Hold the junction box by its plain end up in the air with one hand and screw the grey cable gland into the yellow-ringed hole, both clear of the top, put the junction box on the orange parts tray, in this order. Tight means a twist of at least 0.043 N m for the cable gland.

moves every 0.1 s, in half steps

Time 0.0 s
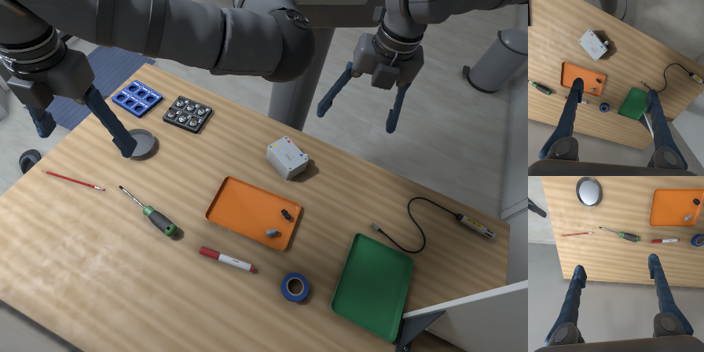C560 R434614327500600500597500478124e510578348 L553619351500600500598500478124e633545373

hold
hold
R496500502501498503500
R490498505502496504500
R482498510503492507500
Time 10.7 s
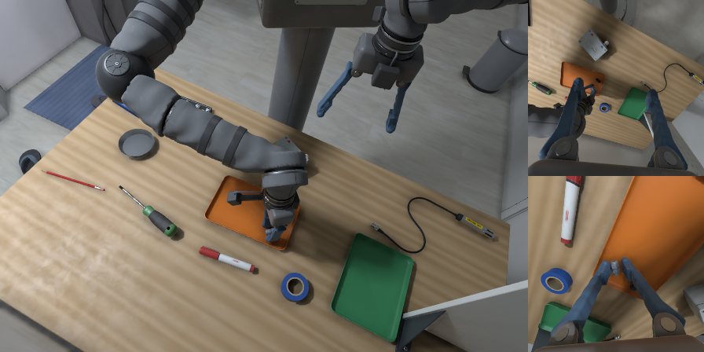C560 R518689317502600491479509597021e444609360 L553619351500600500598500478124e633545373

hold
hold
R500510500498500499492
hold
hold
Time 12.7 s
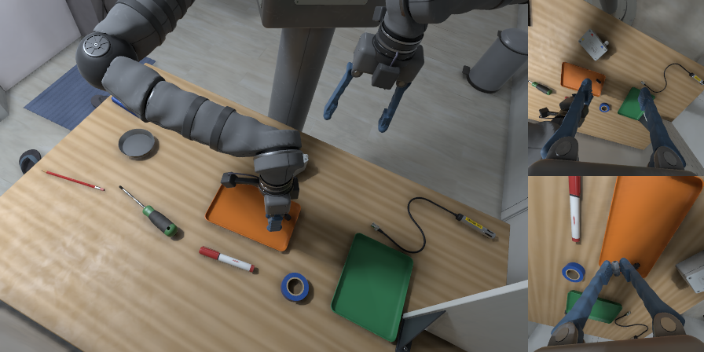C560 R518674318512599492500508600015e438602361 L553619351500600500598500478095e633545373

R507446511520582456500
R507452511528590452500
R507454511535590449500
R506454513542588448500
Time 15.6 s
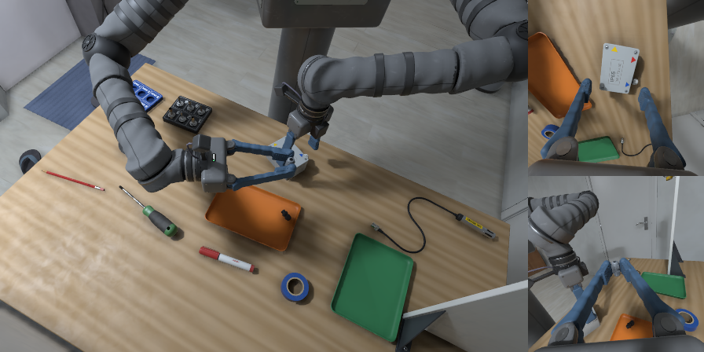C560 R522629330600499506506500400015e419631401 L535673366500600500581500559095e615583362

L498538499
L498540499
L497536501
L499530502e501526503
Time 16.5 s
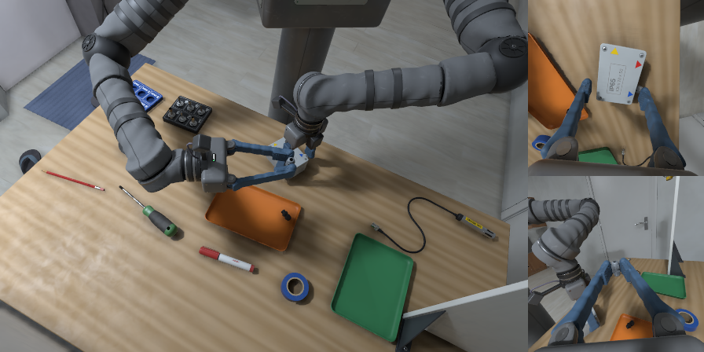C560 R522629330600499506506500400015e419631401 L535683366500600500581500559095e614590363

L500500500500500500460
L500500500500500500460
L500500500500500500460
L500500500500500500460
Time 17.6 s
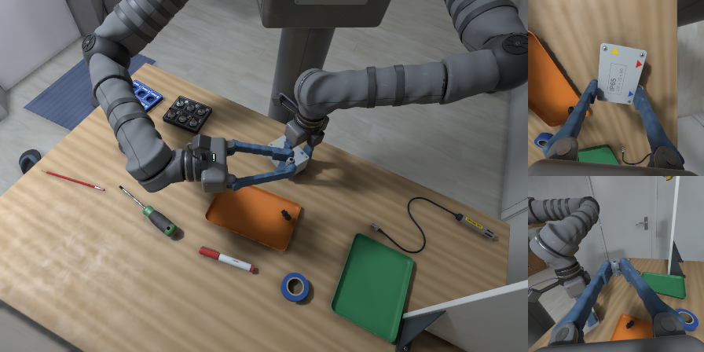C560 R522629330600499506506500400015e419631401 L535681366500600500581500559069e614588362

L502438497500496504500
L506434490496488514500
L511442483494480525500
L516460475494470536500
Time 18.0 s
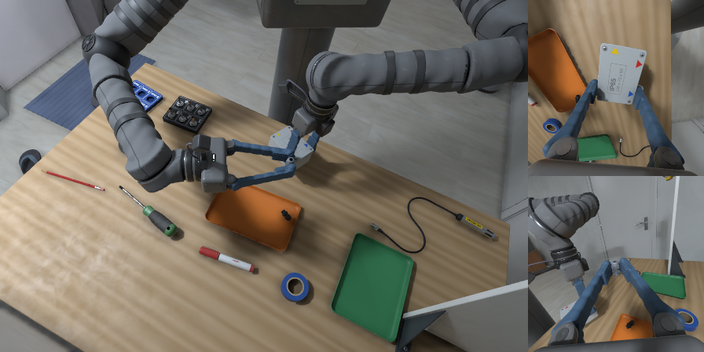C560 R522629330600498506506500400015e419631401 L536670364495600498578505562069e622583363

L519478470495464546500
L522490464497458554500
L524494461498456560500
L524494461499458561500
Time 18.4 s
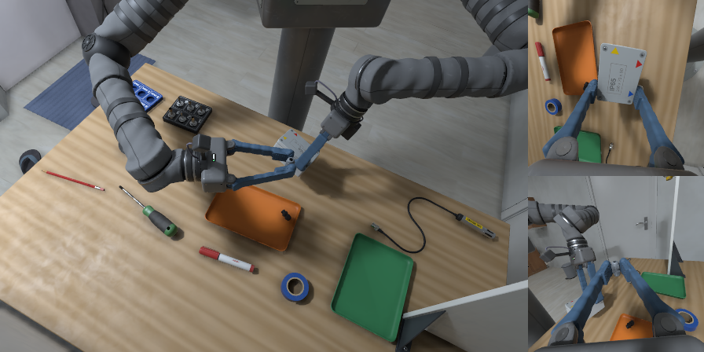C560 R522629330600499505505500400015e419631401 L539666359468594491557527578069e646594373

L524494461501460562500
R509500501 L526494462505462564500
R521500501e515518498 L527494460510464567500
R540500504e531534496 L529492461512466567500
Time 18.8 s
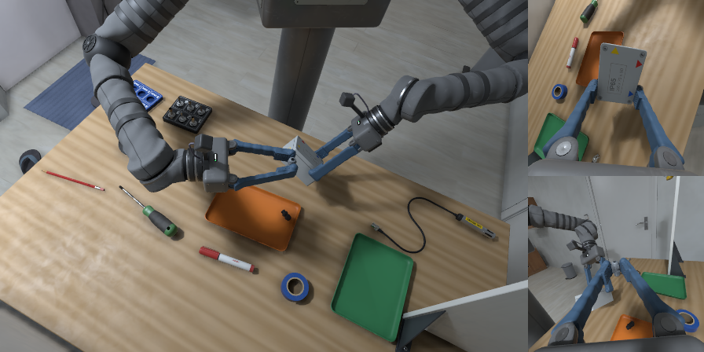C560 R524629330600499505506500400015e420632401 L544665351434573480518541590069e665610392

R557500503e546546494 L526492462515470566500
R573502504e556550490 L526490462517474567500e530574599
R584502505 L528490459519476568500e506596603
R593504506 L531492458521480568500e482614604
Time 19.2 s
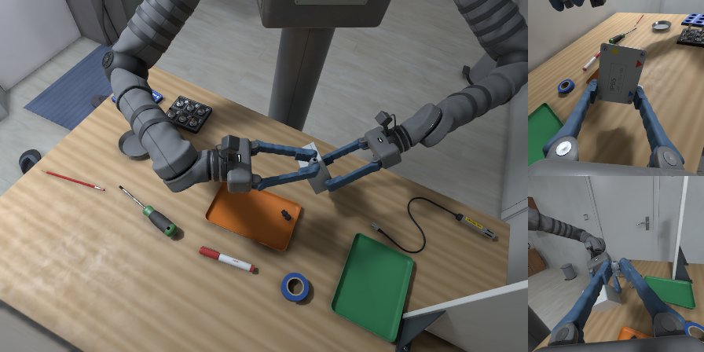C560 R536629331600498506506500400015e429640399 L548663344414544474487530594069e671624410

R597504507 L530492460522482566500
R587508505 L527490465521488565500
R568512505 L524490470518490558500
R543518503 L518492478513494546500
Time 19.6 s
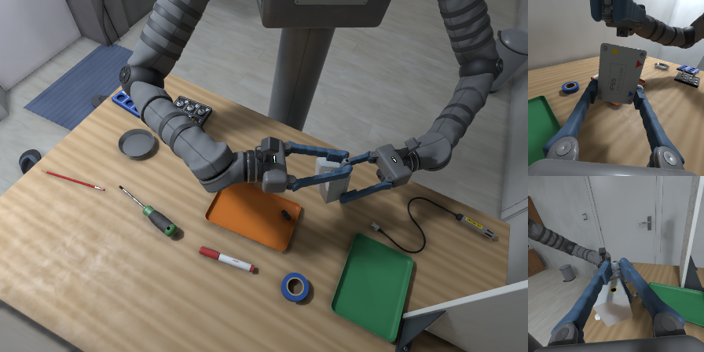C560 R551630331600498506506500400015e437645394 L554662338405512470471509595069e663642425

R525522502 L512494484510496530500
R512518500 L505496492507498516500
R504514500
L500500500501500503500
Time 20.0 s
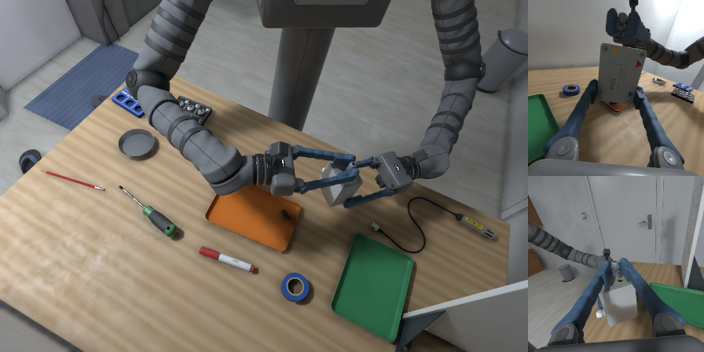C560 R555633332600498506506500400015e440646394 L555661335405501469469500595069e658647427

L499498502
hold
hold
hold
R499504497
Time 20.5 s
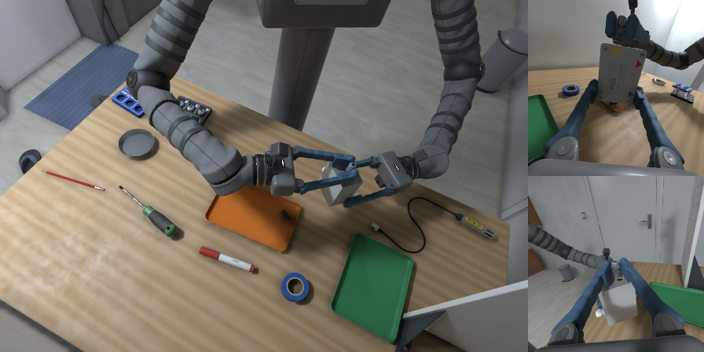C560 R555634332600499505505500400015e440646395 L555661336405500469469500595069e658648428

R500506496
R500510496
R500512496
R502512497
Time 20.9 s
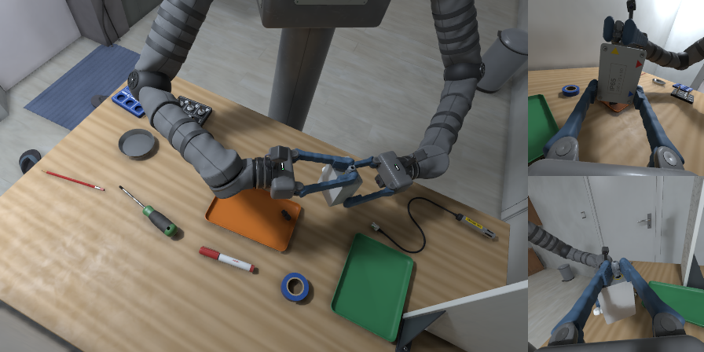C560 R555636331600498506506500400015e441647395 L555661336405500469469500595069e658648428

R501510498
R501506498
R500506500
hold
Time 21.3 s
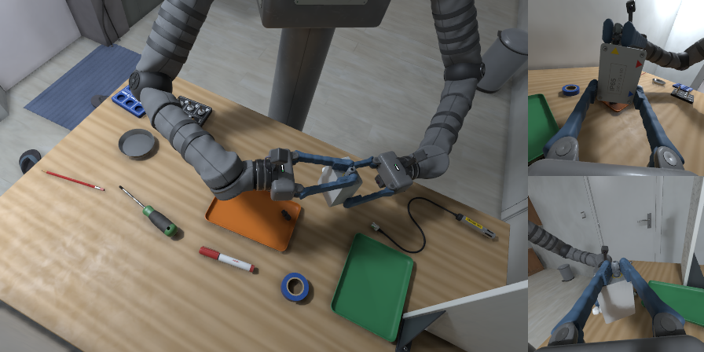C560 R555637331600498506506500400015e441647395 L555661336405500469469499595069e658648428

R500504500500500500500
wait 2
R500500500
hold
R500500500
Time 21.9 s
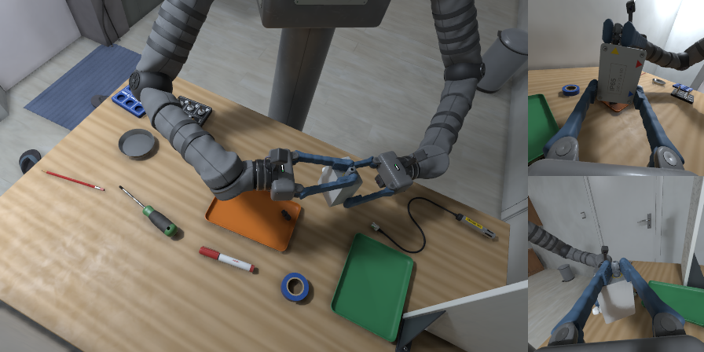C560 R555636331600498506506500400015e441647395 L555661336405500469469499595069e658647428

hold
hold
R500500500
hold
hold
L500500500
hold
hold
R500500500500500500505
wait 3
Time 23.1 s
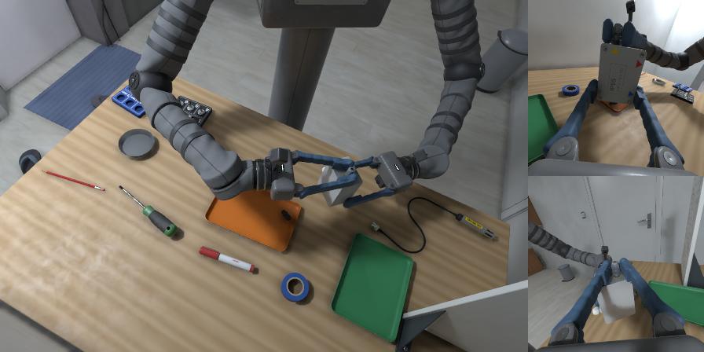C560 R555636331600498506506500400020e441647395 L555661336405500469469500595069e658648428

hold
hold
hold
hold
R500500500500500500507
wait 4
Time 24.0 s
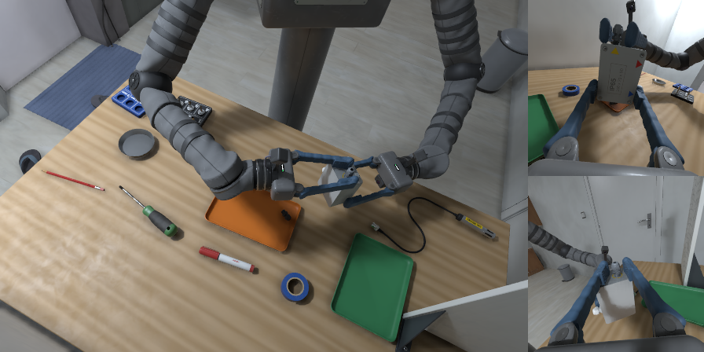C560 R555636331600498506506500400027e441647395 L555661336405500469469500595069e658648428

hold
R500494500
R500482500
R500466500
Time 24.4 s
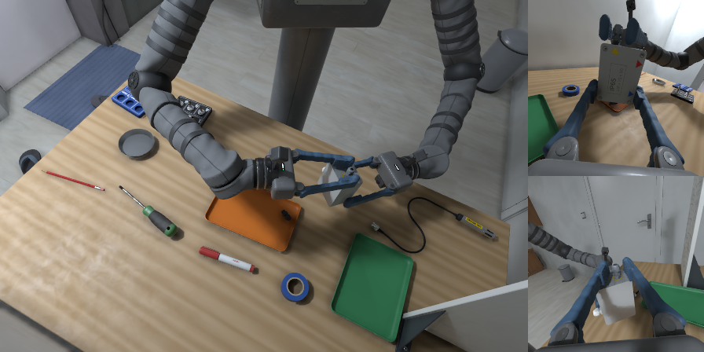C560 R555635331600498506506500400027e441647394 L555661336405500469469500595069e658648428

R500448500496500500500
R500442500481500504500
R500450500458498511500
R500468500431496516500e499482476
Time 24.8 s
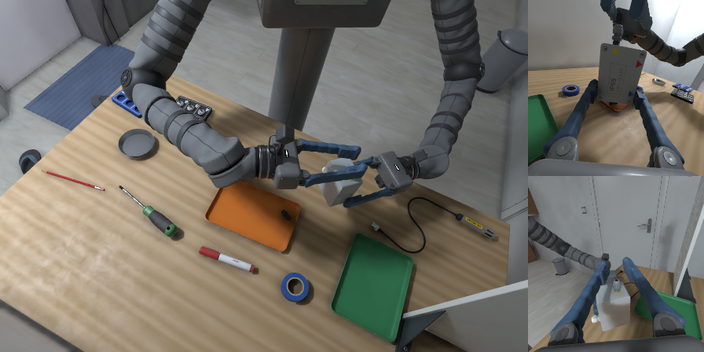C560 R555625331600503506506484401027e439643391 L555661336405500469469500595069e658648428

R500484500406492521500e506486475
R500496500395486524500e511488474
R500500500392482525500
R500502500394476526500
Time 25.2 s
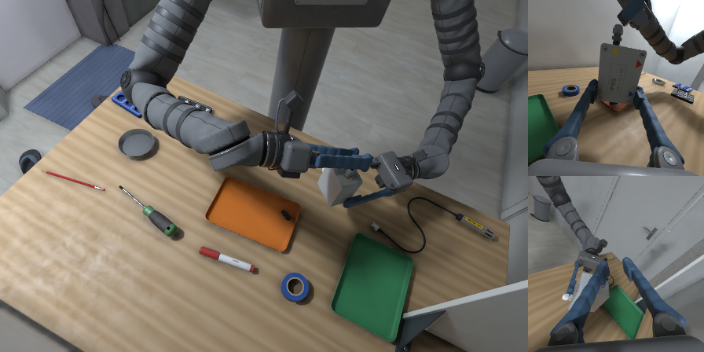C560 R555624331598520506518436425027e440641386 L555661336405500469469500595069e658648428

R500502500392470525500
R500502500394464526500e519478462
R500502500399460526500e522478462
R499502502400454527500e524476458
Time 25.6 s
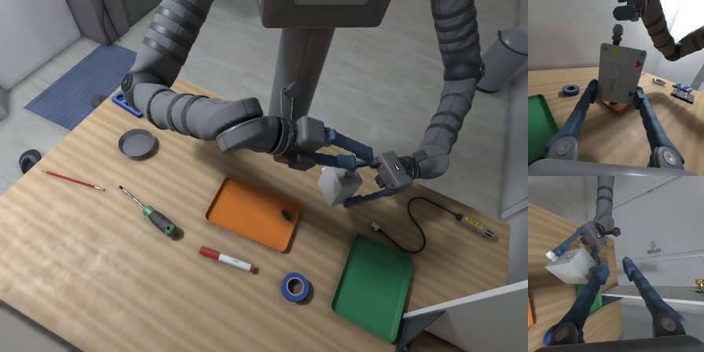C560 R555625331592540506540410486027e443637380 L555661336405500469469500595069e658648428

R497502501402448528500
R499502502403442527500
R500502500405436528500
R498502499409432528500e533466455
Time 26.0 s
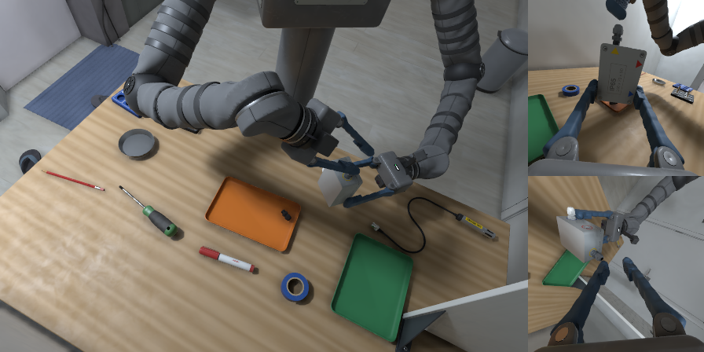C560 R555625331581559506547430553027e447631372 L555661336405500469469500595069e658648428

R498502499415430527500e535466456
R497500501420426526500e537466457
R497500501424420528500e538462458
R497500501425414529500e542458456
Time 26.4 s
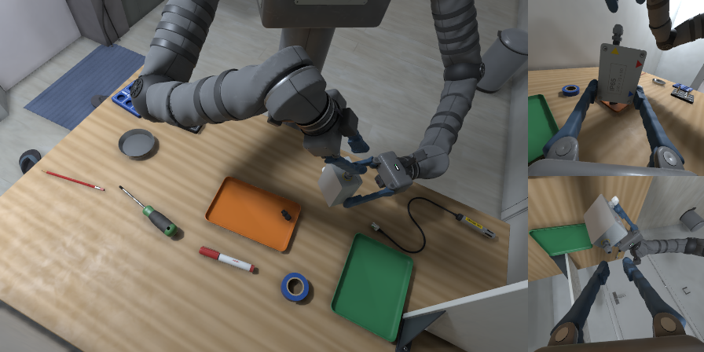C560 R554625331565576505513482598027e454625364 L555661336405500469469500595069e658648428

R497500501430410529500e544456457
R498500499434408530500e543456461
R498500499441406529500e544458464
R497500501447404528500e545458467
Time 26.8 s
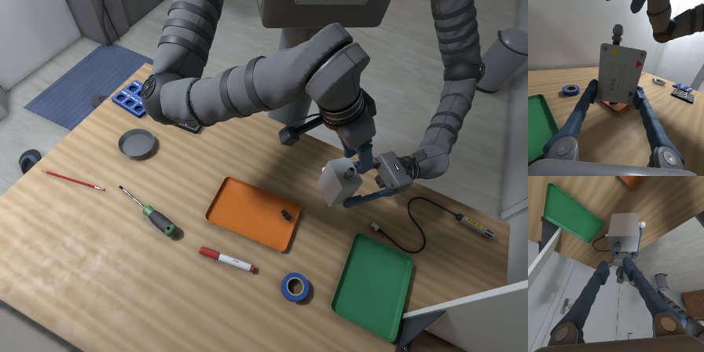C560 R554625331546589504457519588027e462618357 L555661336405500469469500595069e658648428

R496500500453400530500e544456468
R496498500458398530500e536442468
R498498499463398529500e524426465
R497498501469398528500e516412467
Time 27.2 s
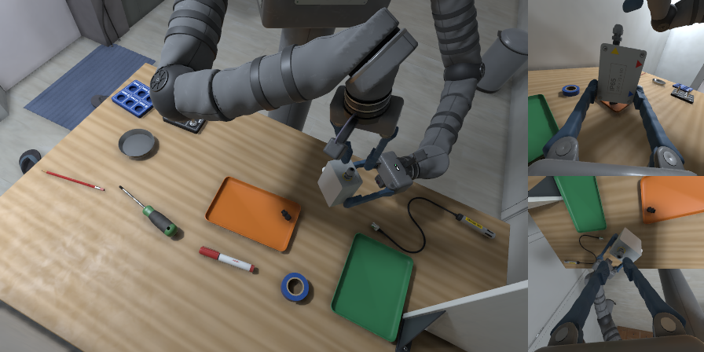C560 R554625331529596503414524545027e468608351 L555661336405500469469500595069e658648428

R496498500475394529500e516404470
R496500500479394529500e520406475
R496504500485398528500e526416481
R497514501491416522500e524440489
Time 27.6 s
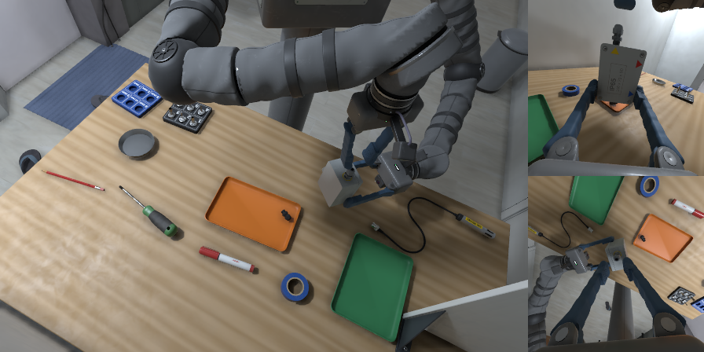C560 R553625331506600501404506473027e472592346 L555661336405500469469500595069e658648428

R497528501497444517500e518476495
R497534501499470509500e510506499
R500534500
R500524500500496500500
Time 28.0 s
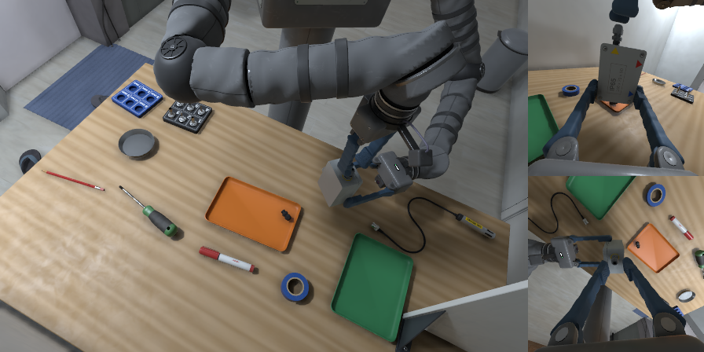C560 R553631331500600501411501455027e474590346 L555661336405500469469500595069e658648428

hold
hold
hold
R503504499498498499500
R506510499499496497500
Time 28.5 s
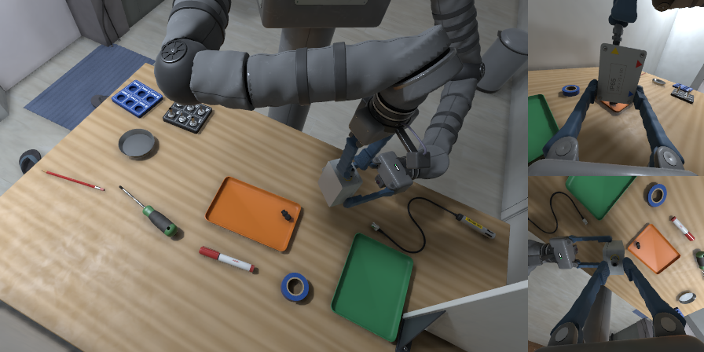C560 R553632331500600501411501454027e474592346 L555661336405500469469500595069e658648428

R506520499
R503528499
R501528498500498500500
R500524500
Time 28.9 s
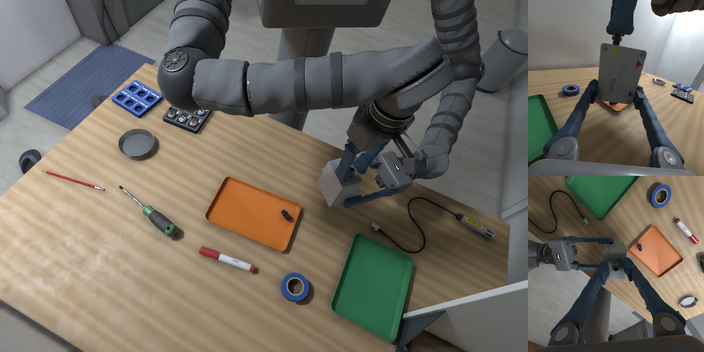C560 R553636331501600501412502453027e474596347 L555661336405500469469500595069e658648428

R500514500
hold
hold
hold
R500498500
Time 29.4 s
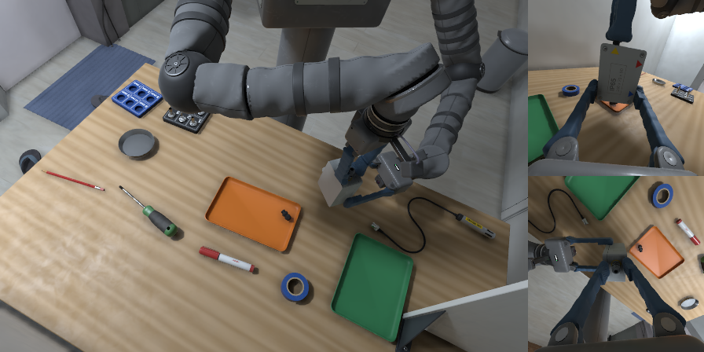C560 R553638331501600501412502452027e474597347 L555661336405500469469500595069e658648428

R501494503
hold
hold
hold
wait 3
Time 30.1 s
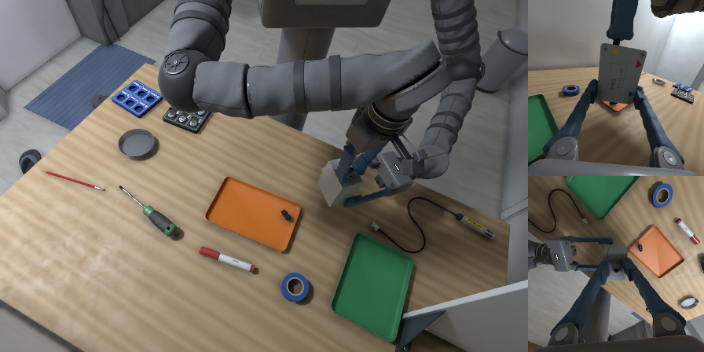C560 R553637331501600501412501452027e474597347 L555661336405500469469500595069e658648428

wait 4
R498498499
R499494497
hold
hold
hold
R500500500500500500483
hold
hold
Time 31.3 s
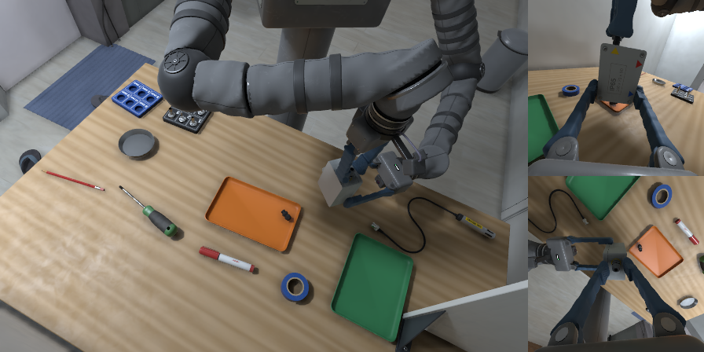C560 R553637331501600501412502452027e474596347 L555661336405500469469500595069e658648428

hold
hold
hold
R500500500500508500500
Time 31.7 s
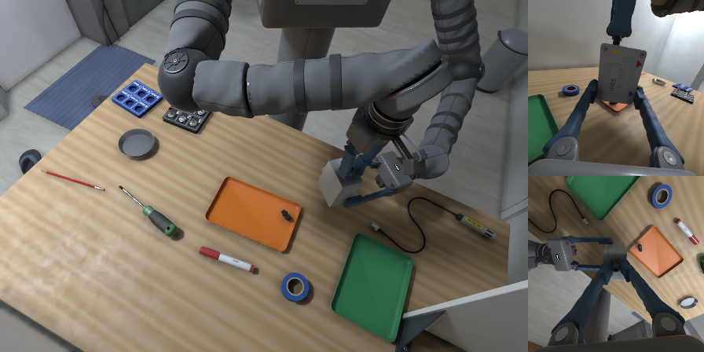C560 R553637331501600501412502452014e474596347 L555661336405500469469500595069e658648428

R500500500500548500500
R500500500501596503496e489464495
R500500500501628503505e487452494
R500500500501638503500e487446494
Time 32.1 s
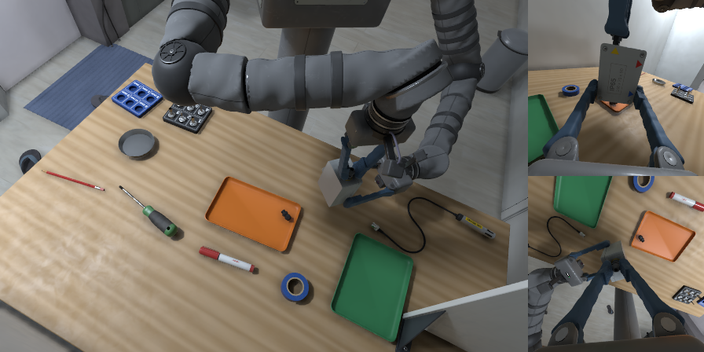C560 R553637331501600501400501498014e473591346 L555661336405500469469500595069e658648428

R500500500502640501500e486444496
R498500499502640501500e489444498
R500502500502640501500e492444497
R500500500502640504500e496444500
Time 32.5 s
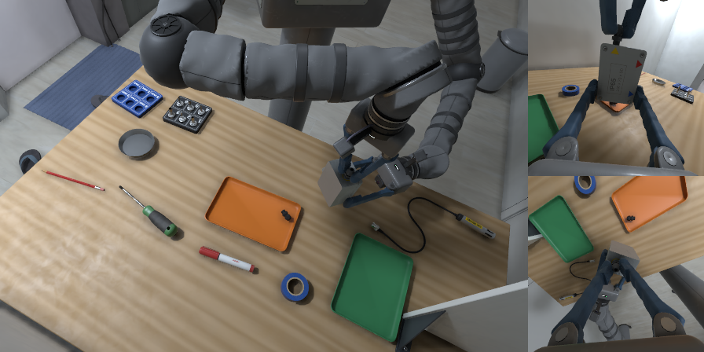C560 R553637331502600500435501576014e471581345 L555661336405500469469500595069e658648428

R499500502502640504500
R499500502502640504500
R500500500502642501500
R500500500502642501500
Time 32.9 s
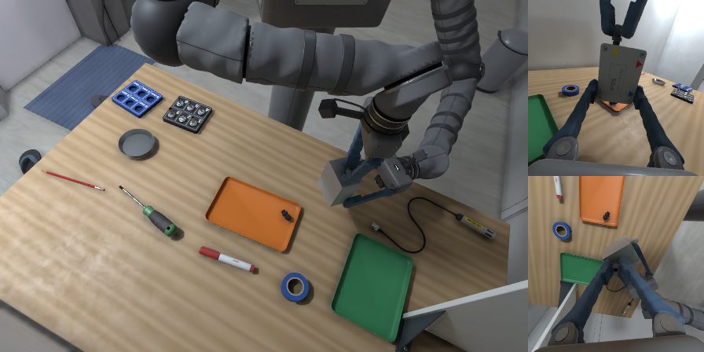C560 R553637331501600501517499599014e471570346 L555661336405500469469500595069e658648428

R498500499502640501500
R500500500501640503500e507448507
R500500500502640504500
R499502502503640502500
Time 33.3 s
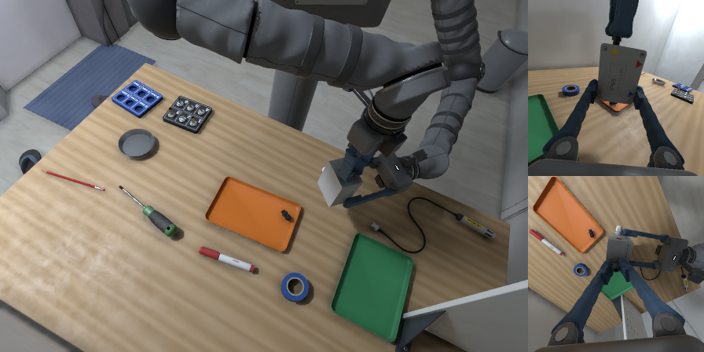C560 R554637331501600500587499549014e472560347 L555661336405500469469500595069e658648428

R498500499502640501500
R498500499502642501500
R500500500501642503500
R500500500501640503500
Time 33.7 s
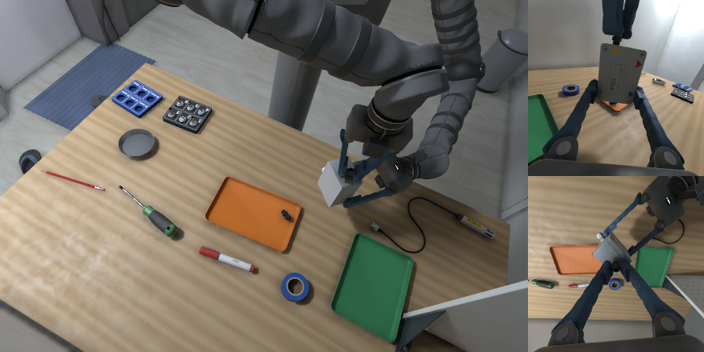C560 R553637331502600501593499464014e474550349 L555661336405500469469500595069e658647427

R499500502501640503500
R498500499501632503500
R500500500502592501500
R500500500502546501500
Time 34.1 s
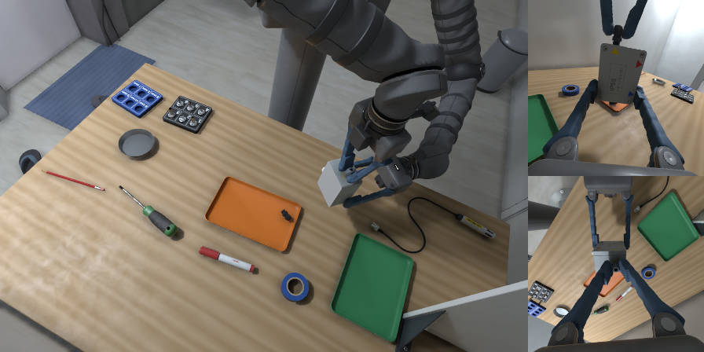C560 R553637331502600501545500411014e479540353 L555661336405500469469500595069e658648427

hold
hold
hold
R498502499499500502511
hold
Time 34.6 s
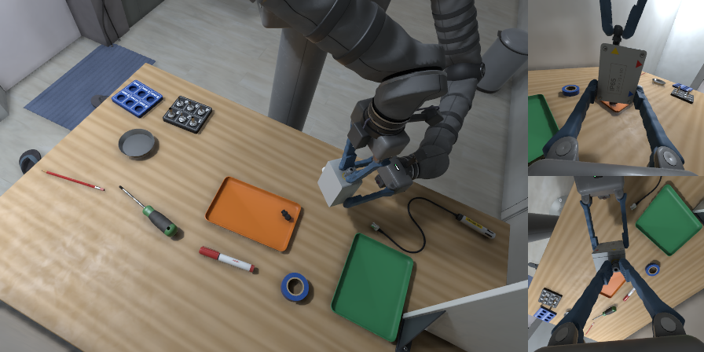C560 R554637331502600501535500406014e479539353 L555661336405500469469500595069e658648427

hold
hold
R500500500
hold
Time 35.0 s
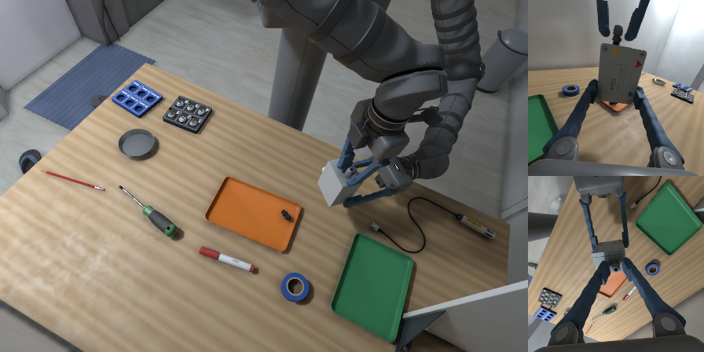C560 R553637331501600500535500406025e480539353 L555661336405500469469500595069e658648428

R500498500500490500500
R500500500501450498500
R500500500499402497500
R500500500499370497500
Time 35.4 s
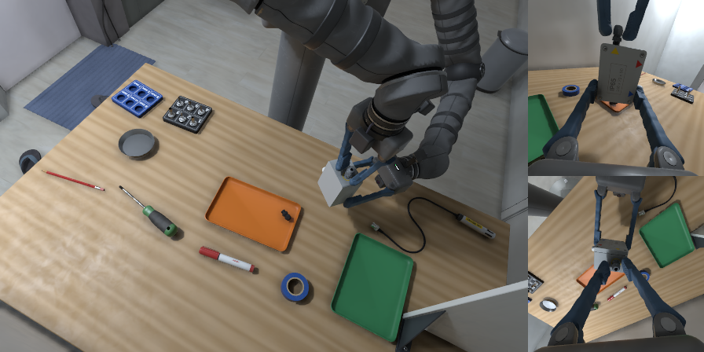C560 R553637331501600501567500426025e477542352 L555661336405500469469500595069e658648428

R502500501498360499500
R502500501498358499500
R500502500499358497500
R500500500499356497500
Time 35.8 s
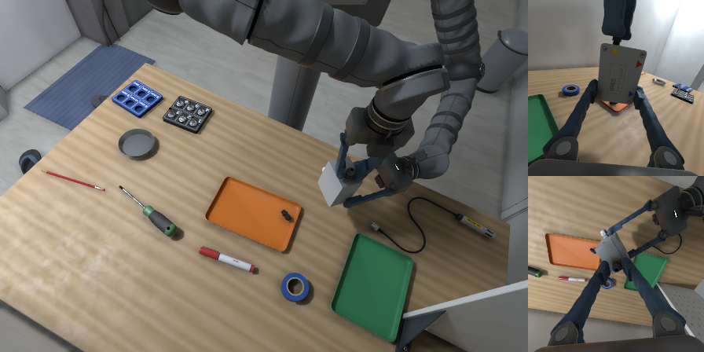C560 R553637331501600501600499505025e473553348 L555661336405500469469500595069e658648428

R500500500498356499500
R500500500498356499500
R500502500498358499500
R500502500499358497500
